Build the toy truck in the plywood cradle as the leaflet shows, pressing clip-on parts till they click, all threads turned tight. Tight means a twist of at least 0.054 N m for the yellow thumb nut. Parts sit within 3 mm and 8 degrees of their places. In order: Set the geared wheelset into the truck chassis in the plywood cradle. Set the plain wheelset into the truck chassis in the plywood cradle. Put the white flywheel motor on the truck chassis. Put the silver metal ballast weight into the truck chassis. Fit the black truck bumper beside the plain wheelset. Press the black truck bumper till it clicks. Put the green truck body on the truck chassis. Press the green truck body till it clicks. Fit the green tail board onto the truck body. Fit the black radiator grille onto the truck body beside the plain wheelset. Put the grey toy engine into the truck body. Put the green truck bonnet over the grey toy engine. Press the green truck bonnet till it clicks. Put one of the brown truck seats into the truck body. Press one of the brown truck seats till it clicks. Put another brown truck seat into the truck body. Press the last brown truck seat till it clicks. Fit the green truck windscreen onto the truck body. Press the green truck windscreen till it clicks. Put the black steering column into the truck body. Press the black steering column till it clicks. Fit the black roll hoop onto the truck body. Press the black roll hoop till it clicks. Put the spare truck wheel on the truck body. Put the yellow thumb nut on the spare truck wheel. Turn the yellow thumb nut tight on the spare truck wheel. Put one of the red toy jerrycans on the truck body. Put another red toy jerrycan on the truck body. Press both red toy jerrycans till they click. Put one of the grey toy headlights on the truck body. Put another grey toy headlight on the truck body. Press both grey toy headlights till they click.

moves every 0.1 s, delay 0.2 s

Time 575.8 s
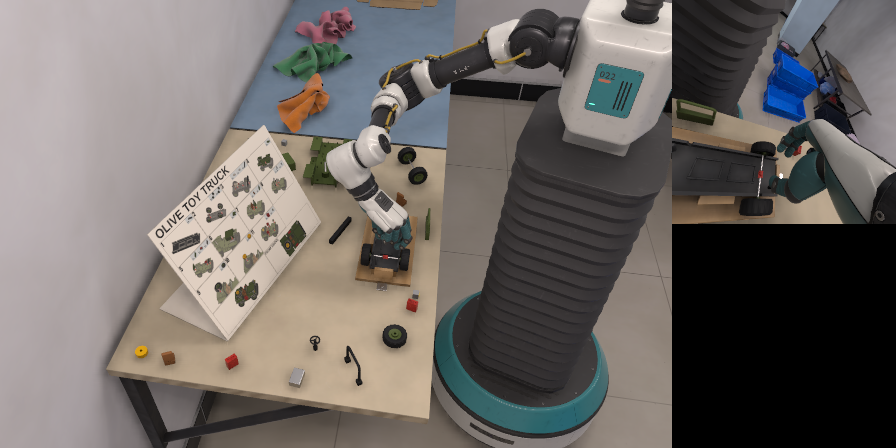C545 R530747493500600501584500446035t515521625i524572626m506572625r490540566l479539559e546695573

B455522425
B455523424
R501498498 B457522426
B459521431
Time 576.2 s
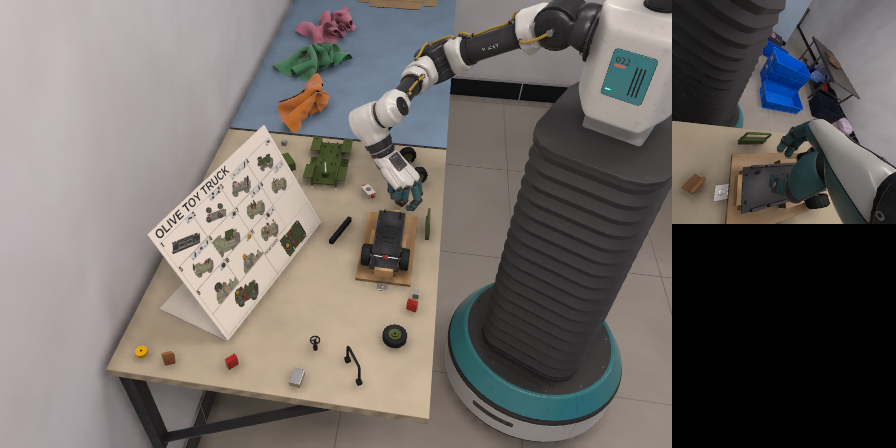C545 R544746532500600500570500429035t515521625i524572626m506572625r490540566l479539559e581696609

B464518439
B471514450
B479510463
B487506478
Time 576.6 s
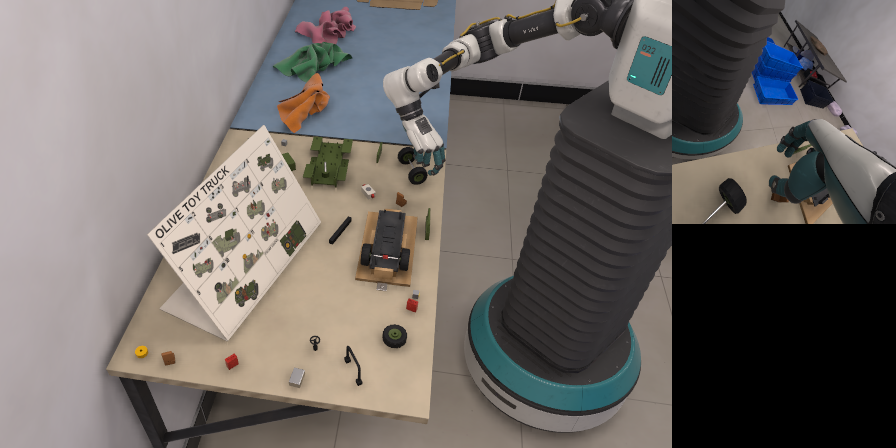C545 R561746559500600500557500418035t515521625i524572626m506572625r490540566l479539559e605696626

hold
hold
hold
hold
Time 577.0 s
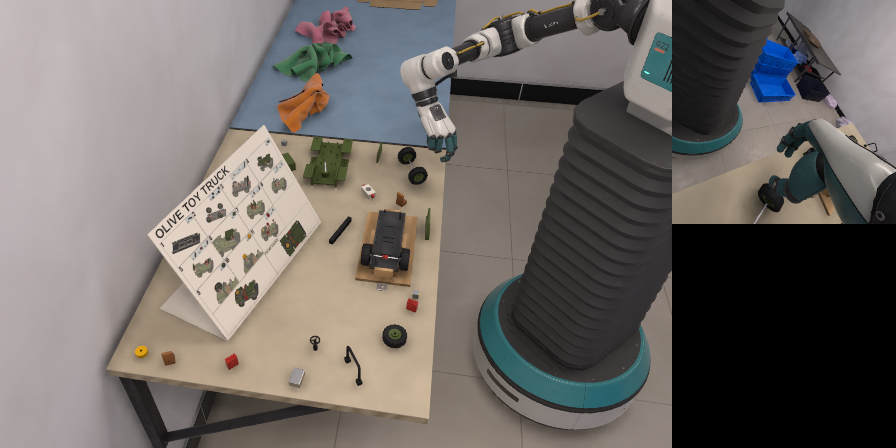C545 R569746569500600500551500414035t515521625i524572626m506572625r490540566l479539559e618697633

hold
hold
hold
hold
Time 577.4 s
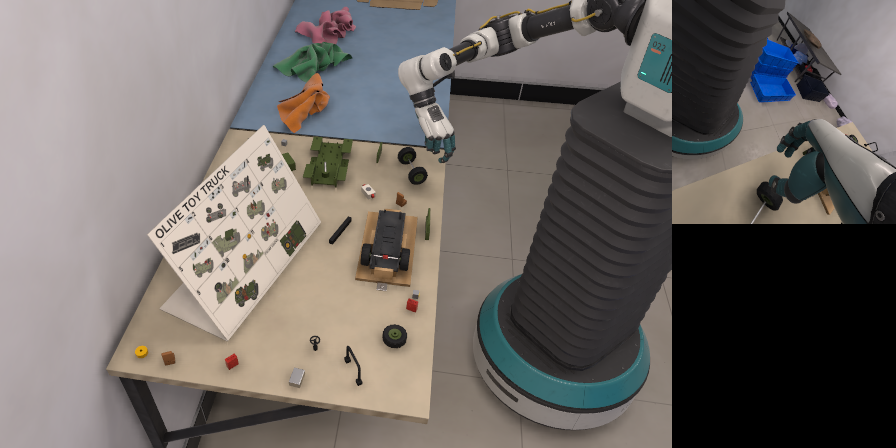C545 R569746569500600500551500414035t515521625i524572626m506572625r490540566l479539559e618696633

hold
R496500499500503500500
R492502500500506500500
R486504500500510500500
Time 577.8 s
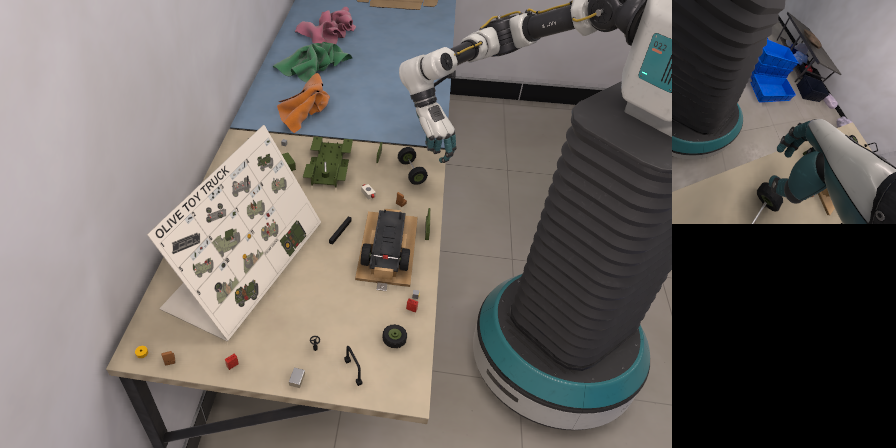C545 R569746569500600500551500414035t515521625i524572626m506572625r490540566l479539559e618696633

R482505500500513500500
R481506500500514500500
R481506500500514501500
R485505500500512501500
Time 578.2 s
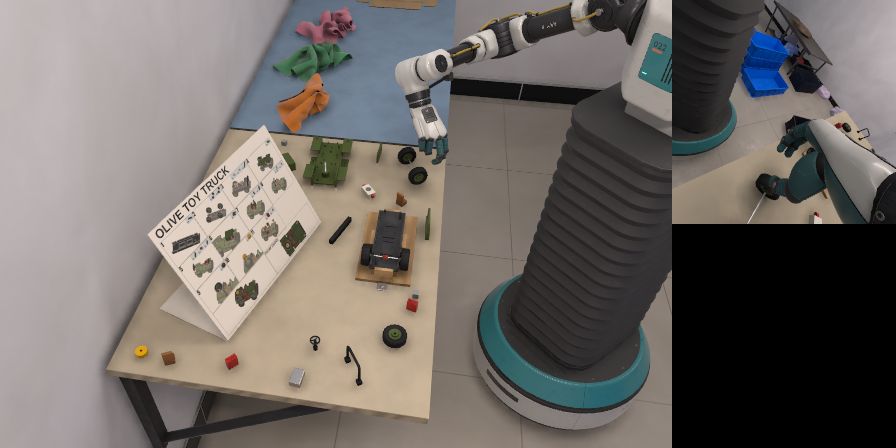C545 R562748569501600500537500407035t515521625i524572626m506572625r490540566l479539559e618698631

R489502500500509501500
R495501500
hold
hold
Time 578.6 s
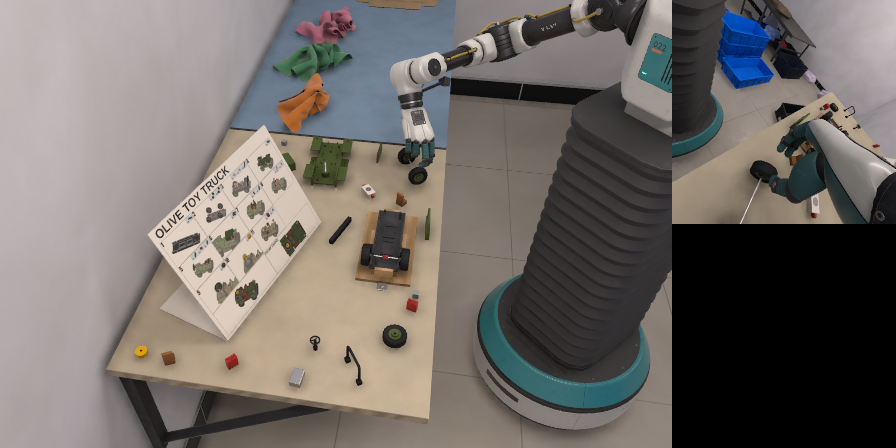C545 R557751570500600500524500403035t515521625i524572626m506572625r490540566l479539559e618699630

R501498499500500500500
hold
R501502499
R502510500
R502517500
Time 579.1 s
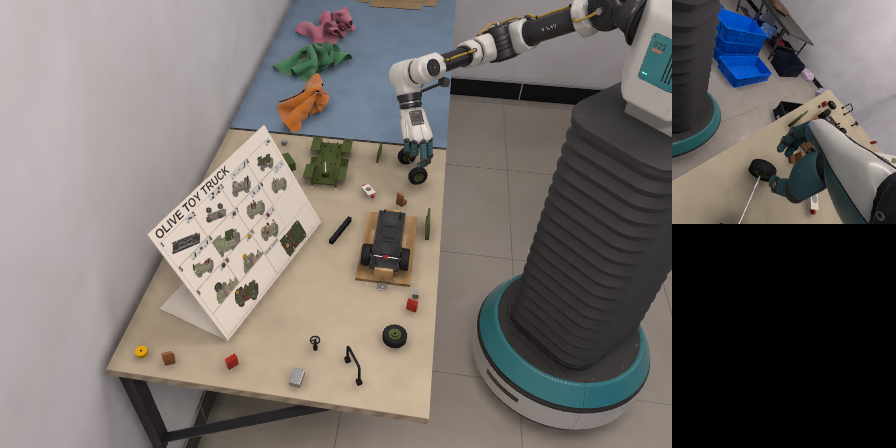C545 R556751570500600500523500403035t515521625i524572626m506572625r490540566l479539559e618699630

R502519500
R501517499
R501515499
R501511499
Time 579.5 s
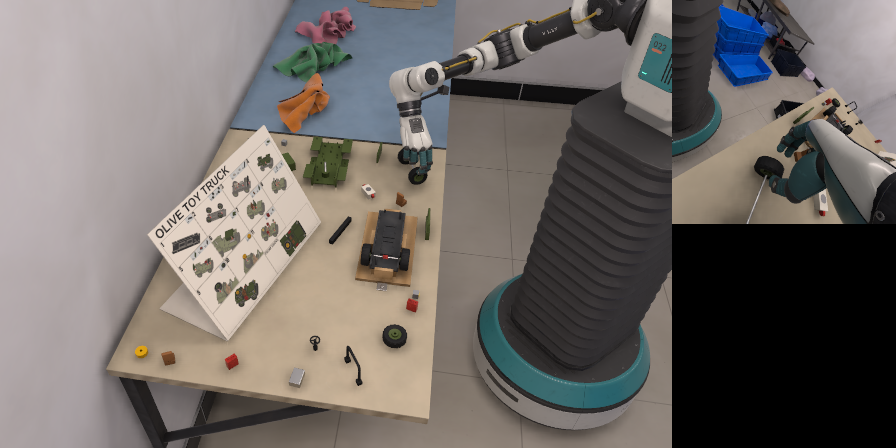C545 R557759570501600500523500403035t515521625i524572626m506572625r490540566l479539559e619704626

hold
hold
hold
Rt500506500i500494500m500495500
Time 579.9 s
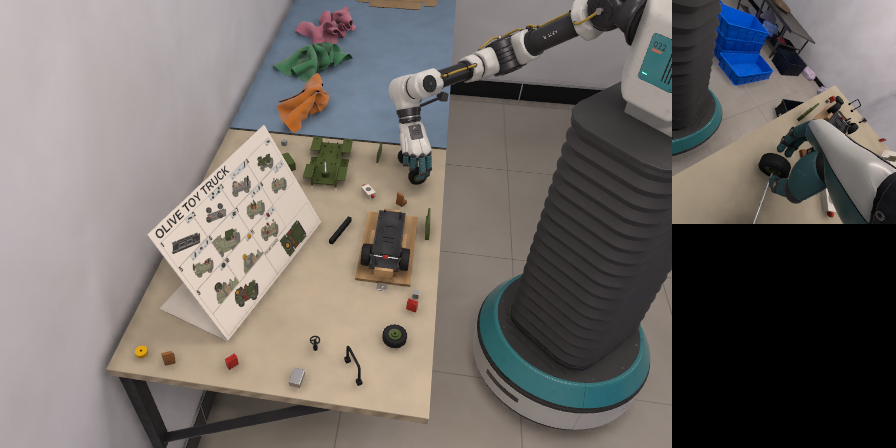C545 R557762570500600500523500403035t515521625i524572626m506572625r490540566l479539559e620706625

hold
Rt500506500i500494500m500495500
Rt500505500i500494500m500495500
Rt500505500i500494500m500495500
Rt499504500i500494500m500495500
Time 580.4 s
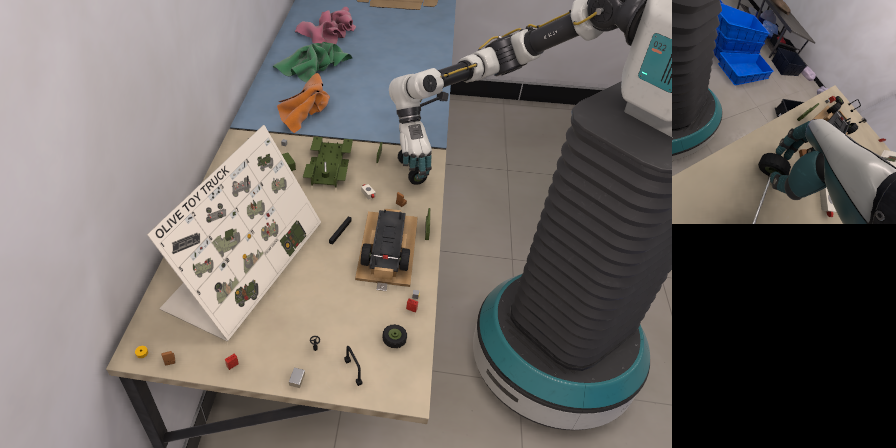C545 R557762570500600500523500403024t515527625i524566626m506567625r490540566l479539559e620706625

Rt499500500i500499500m500495500
Rt500503499i499497499m500499499
Rt501513497i499493498m500496498r500500499l500501499
Rt502523493i498489497m499492496r500500497l500500498
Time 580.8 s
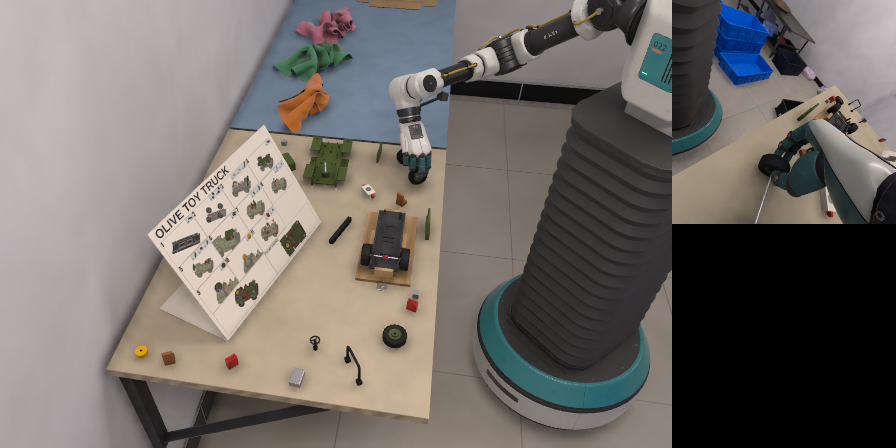C545 R557762570500600500523500403018t515529625i524561626m506562626r490540566l479539559e620706625

Rt503528490i498486495m499488495l501500497
Rt503526490r500500497l501500497
R501493499t504527489i497485494m500487494r500500497
R501482499r500500497l500500498
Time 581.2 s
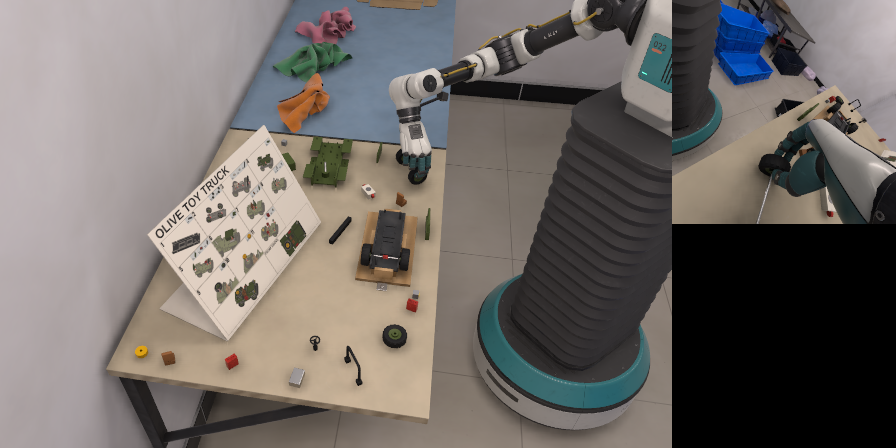C545 R557762570500600500523500403014t515531625i524560626m506562625r490540563l479539557e620706625

R501473500r500500497l500500498
R501470500
R501476499r500501497l500501498
hold
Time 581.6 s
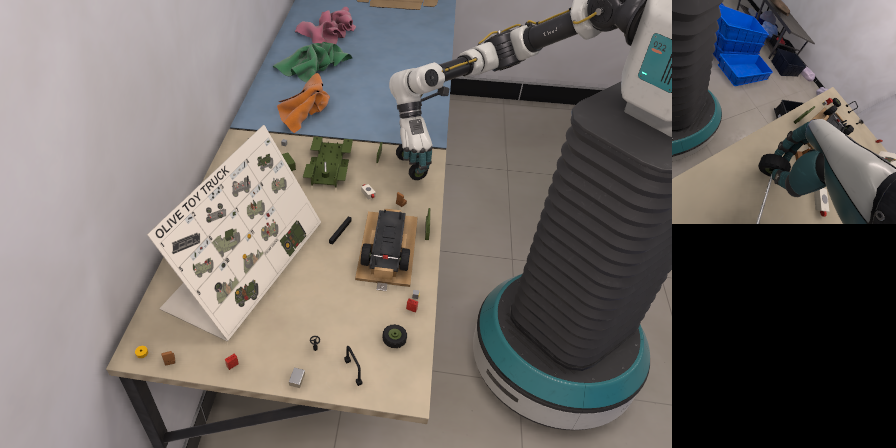C545 R557756570500600500523500403014t515532624i524560626m507561625r490540560l479539554e619702628

hold
Rr500501499l500501499
R501498500
hold
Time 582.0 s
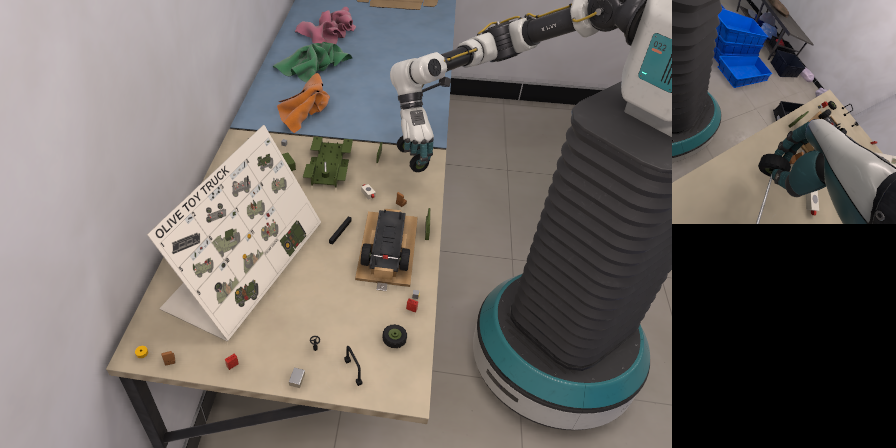C545 R557751570500600500523500403014t515532624i524560626m507561625r490541557l479540552e618699630

Rr499501499l500501499
hold
hold
R500487499
R499474498500502500500
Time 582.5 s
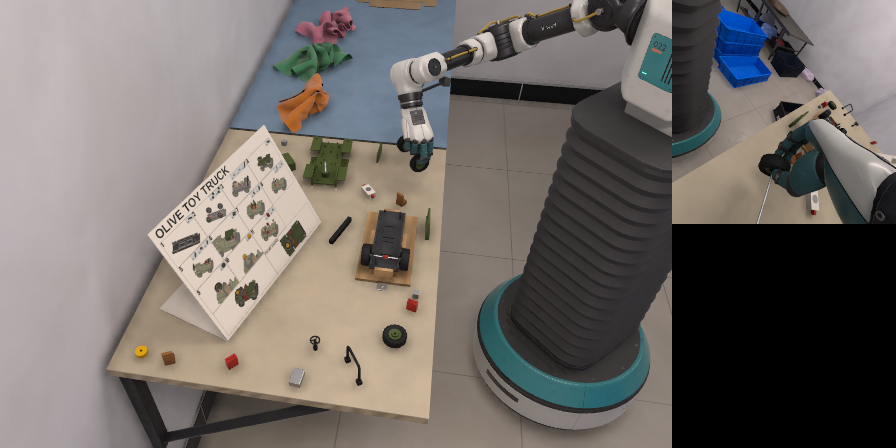C545 R557751570500600500523500403014t515532624i524560626m507561625r490542556l478542551e618698631

R497465495500506501500
R495465490500511500500
R492476486500516500500
R490489484500519500500
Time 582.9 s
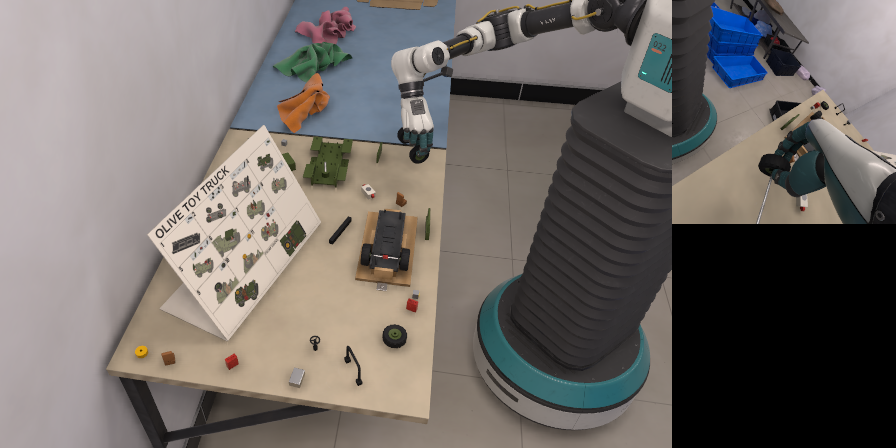C545 R556741569500600500517500402014t515532624i524560626m507561625r490542556l478542551e616692634

R489497483500520500500t505527490r500501499
R489498483500520500500
R490498484500520500500
R490499484500520501500
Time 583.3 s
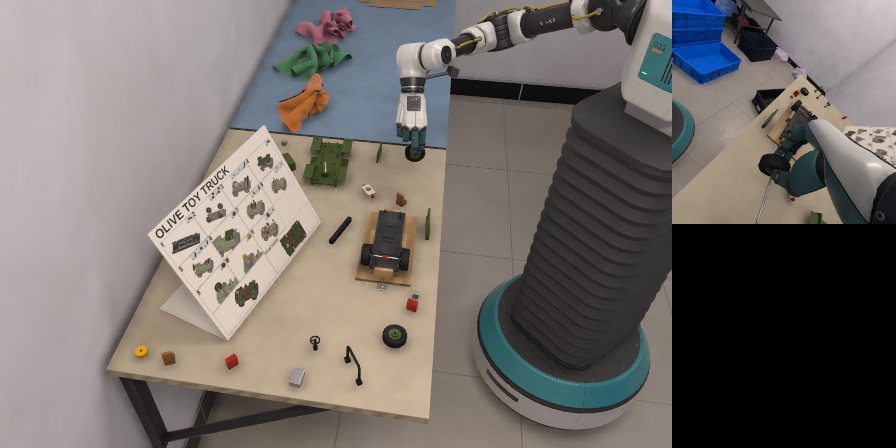C545 R551737562501600500488500401014t515531625i524560626m507561625r490543556l478542551e616695632

R490499484500519501500
R490499483500519500500
R490498483500519500500
R490498483501520501500
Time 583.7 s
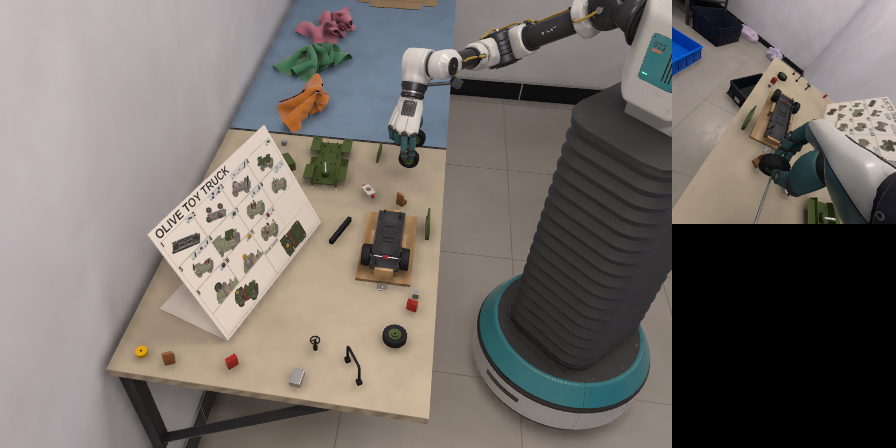C545 R547737557500600500464500407014t516531625i524560626m507561625r490543556l478542551e617702626

R489499483501520501500
R489499483501520501500
R490499484500519500500
R490499484500520500500
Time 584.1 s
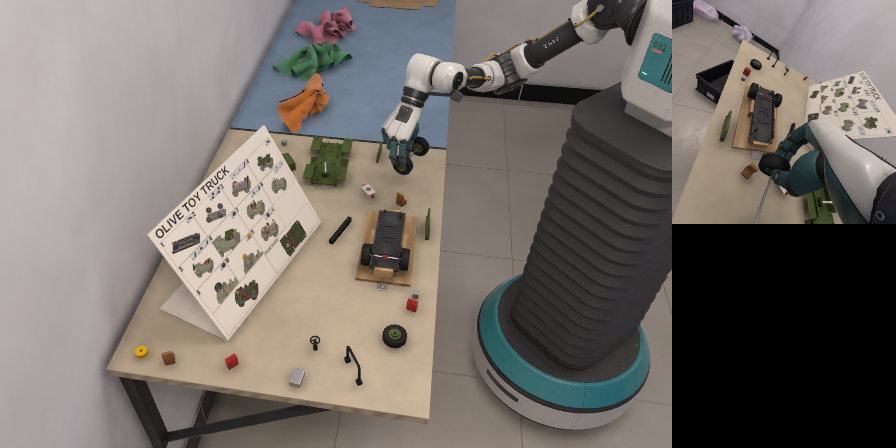C545 R541737550500600500437500422014t516531625i524560626m507561625r490543556l478542551e619715609

R490498485501520500500
R490498484501520501500
R490498484501519501500
R490499484500519500500
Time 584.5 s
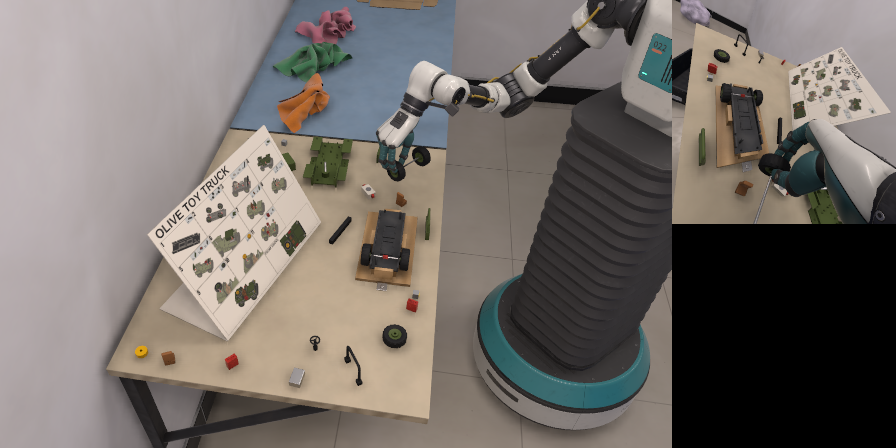C545 R537737544501600500420500440014t516531625i524560626m507561625r490543556l478542551e620720596

R490498484500519500500
R490498484501520501500
R490498484501520501500
R490498483501520500500
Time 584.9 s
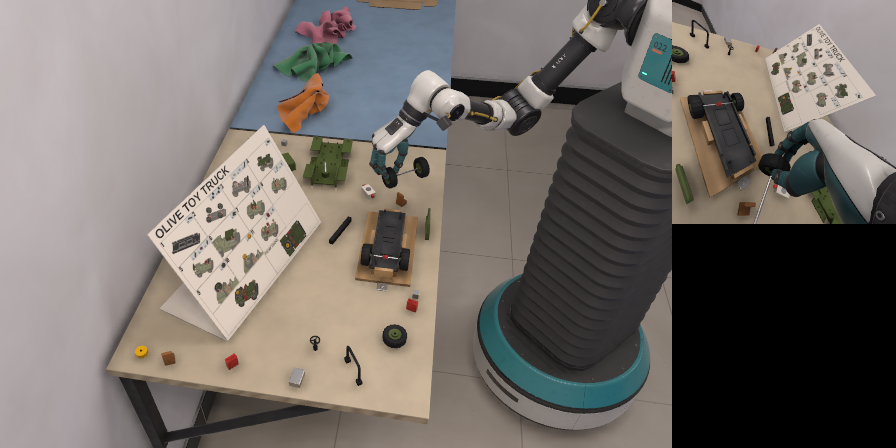C545 R532737538501600499407500464014t516531625i524560626m507561625r490543556l478542551e620722579

R490498483500520500500
R490498484500519501500
R490499484500519501500
R491499484501520500500
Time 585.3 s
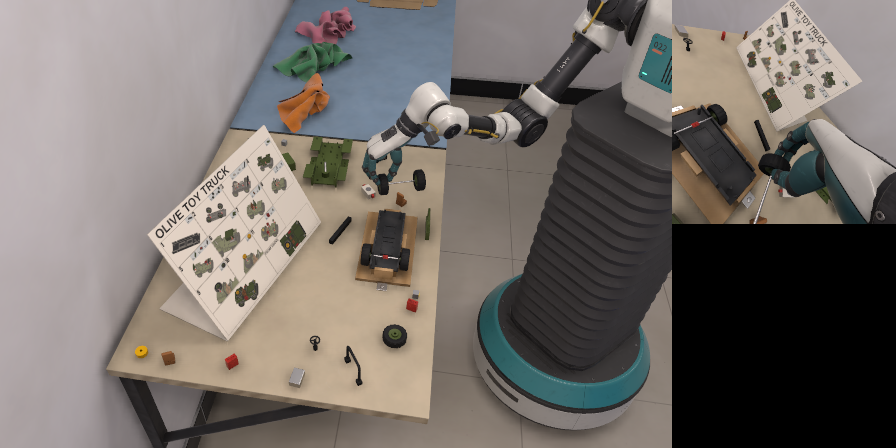C545 R527737531500600499400500494014t516531625i524560626m507561625r490543556l478542551e619719561

R491503484501520500500
R492510486500517501500
R495523491500511501500
R499532497
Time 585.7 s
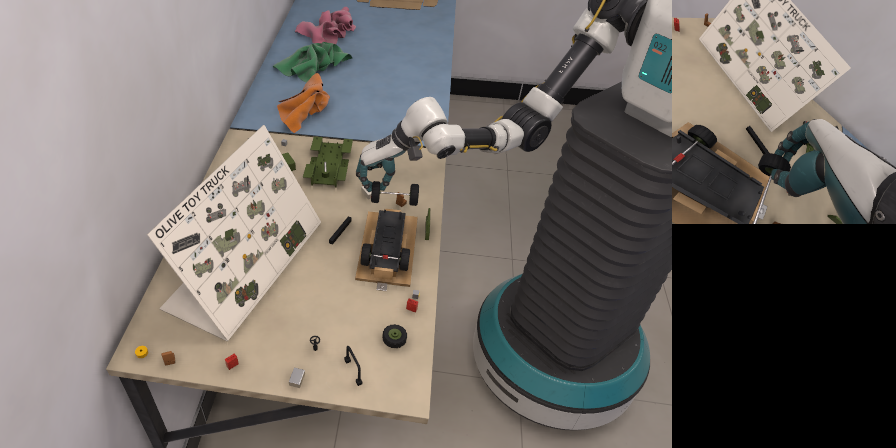C545 R523738526500600500402500518014t516531625i524560626m507561625r490543556l478542551e617715552

R501532500
R502524501
R502512500
hold
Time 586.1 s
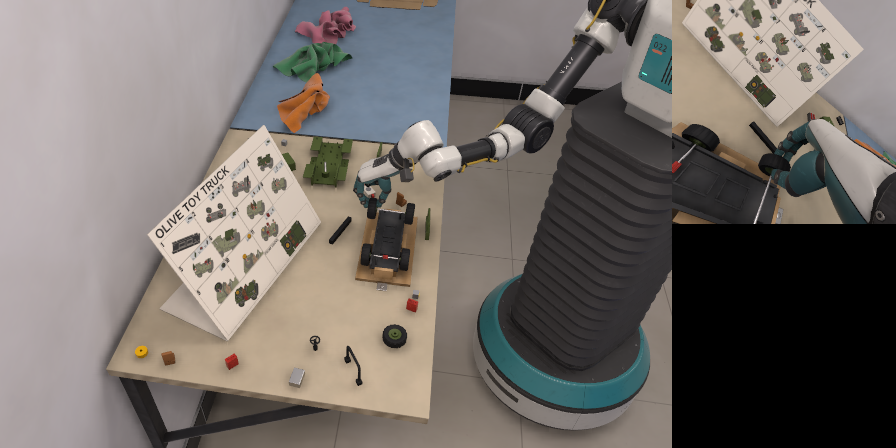C545 R522750524500600500403500525014t516531625i524560626m507561625r490543556l478542551e618715550

hold
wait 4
R502497501
hold
Ri498486495m498488495
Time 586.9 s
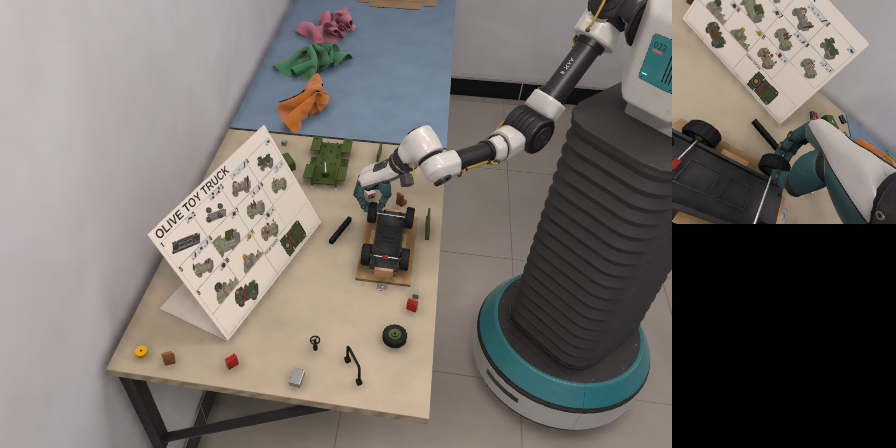C545 R522753524500600500403500525014t516531625i524560626m507561625r490543556l478542551e619716551

hold
hold
R501499500500499499500
R501499501500498499500t503527489m500489496
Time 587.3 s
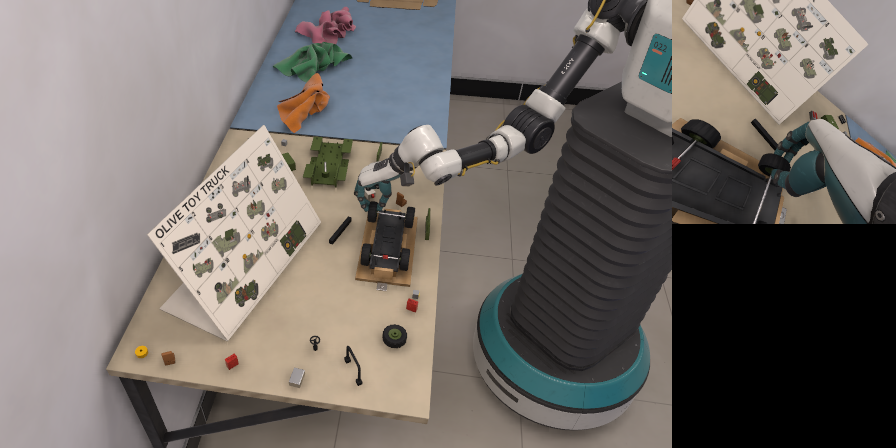C545 R522752524500600500403500525014t516531625i525560626m505561625r490543556l478542551e619716551

R502499501500497499500
R502500502
R502503501
R501506500500499500500
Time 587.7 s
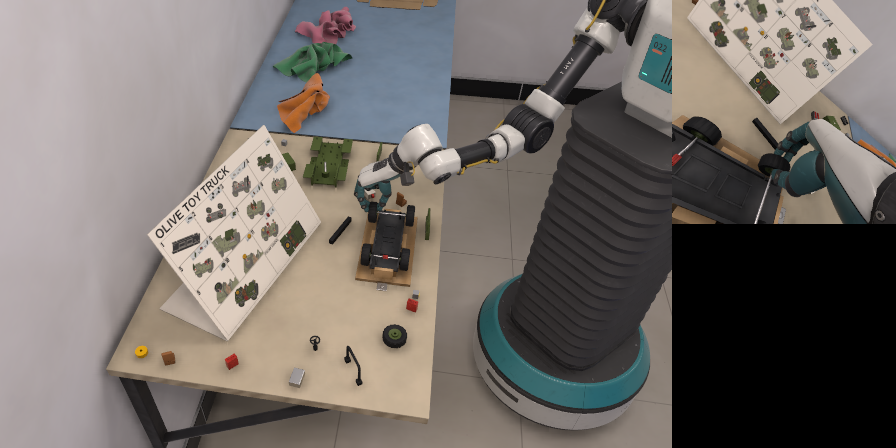C545 R522753525501600500402501522014t515531625i525560626m506561626r490543556l478542551e619716552

R501508499
R501508500
R502508500
R502507500
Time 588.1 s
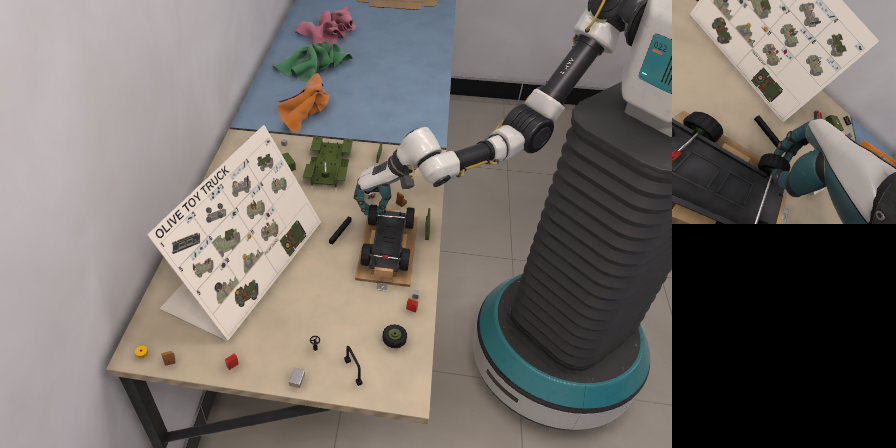C545 R522756525501600500402501521014t515532624i525560626m506561626r490543556l478542551e619716552

R502504500
R501500500
hold
hold
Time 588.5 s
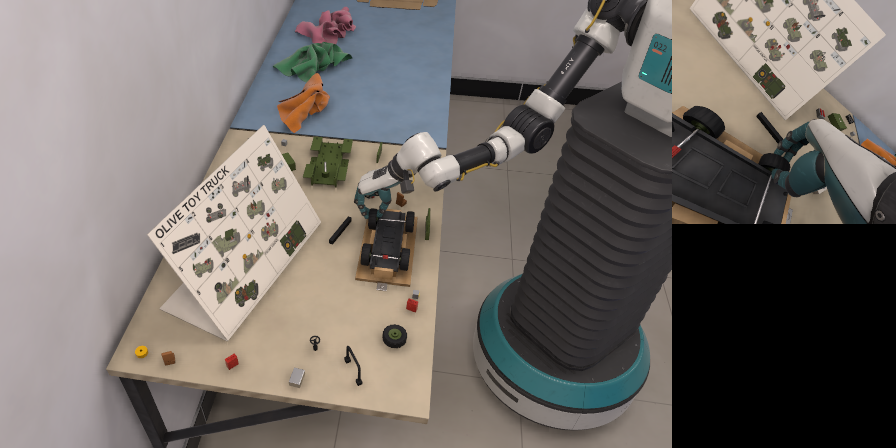C545 R522759525501600500402501521014t516532624i525560626m506561626r490543556l478542551e619717552

Rt502514496i498493498m500494497
Rt500501500i500499500m500499500
Rt500498500i500502500m500502500
Rt500496500i500504500m500504500
Rt500494499i500509499m500507499r500499502l500499501
Ri499507499r500498506l501497503
